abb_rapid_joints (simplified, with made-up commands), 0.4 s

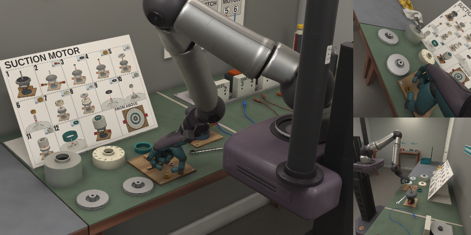R joints -38 64 -34 127 -37 -55 34, 427 93 27, 0 0 -100, 84 54 0, 13, tips 17 27 107, 17 67 108, 6 43 74, -10 40 66, -21 39 60. Torso joints 787. Base. Camera -594 898 808, 70 -57 -43, -63 -78 2
MoveAbsJ [-37.9,63.8,-33.7,126.6,-37.2,-55.3,34.5], v10, fine, tool0;
g_MoveTo 13.2;
Set_thumb [17.1,26.9,106.6];
Set_index [17.5,67.0,108.0];
Set_middle [6.1,43.3,74.1];
Set_ring [-9.7,40.0,65.7];
Set_little [-21.4,39.1,59.7];
Set_torso [786.5];
Set_base [0.0,0.0,0.0];

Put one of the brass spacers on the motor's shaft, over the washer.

MoveAbsJ [-37.5,65.2,-33.3,125.8,-36.5,-55.8,34.1], v20, fine, tool0;
g_MoveTo 13.0;
Set_index [17.4,66.8,108.1];
Set_middle [6.1,43.4,74.3];
Set_ring [-10.0,40.0,65.0];
Set_little [-21.2,39.1,59.5];
